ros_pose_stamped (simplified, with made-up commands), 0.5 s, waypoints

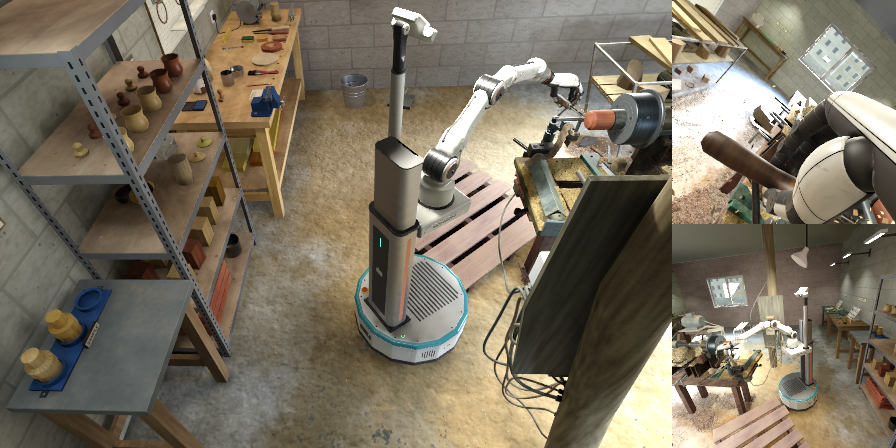R 937 51 271, 31 -24 -92, 84 -38 38, 26, tips 21 38 177, 30 86 178, 7 85 178, -18 82 172, -39 83 155. Base. Camera -965 -942 1387, 33 61 -72, 85 -53 -5
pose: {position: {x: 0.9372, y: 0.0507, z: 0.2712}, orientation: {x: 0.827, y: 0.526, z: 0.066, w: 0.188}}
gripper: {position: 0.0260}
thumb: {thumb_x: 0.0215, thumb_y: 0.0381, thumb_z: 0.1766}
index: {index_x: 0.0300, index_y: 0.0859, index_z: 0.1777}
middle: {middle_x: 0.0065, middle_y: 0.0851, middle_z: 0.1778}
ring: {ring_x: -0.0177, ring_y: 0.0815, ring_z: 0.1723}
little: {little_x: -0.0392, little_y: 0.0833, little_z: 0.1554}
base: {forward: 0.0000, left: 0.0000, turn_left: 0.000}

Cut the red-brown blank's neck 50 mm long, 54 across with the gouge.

pose: {position: {x: 0.9360, y: 0.0470, z: 0.2709}, orientation: {x: 0.825, y: 0.528, z: 0.068, w: 0.190}}
gripper: {position: 0.0115}
thumb: {thumb_x: 0.0165, thumb_y: 0.0660, thumb_z: 0.1677}
index: {index_x: 0.0291, index_y: 0.0731, index_z: 0.1735}
middle: {middle_x: 0.0063, middle_y: 0.0732, middle_z: 0.1723}
ring: {ring_x: -0.0174, ring_y: 0.0790, ring_z: 0.1713}
base: {forward: -0.0005, left: -0.0002, turn_left: 0.000}
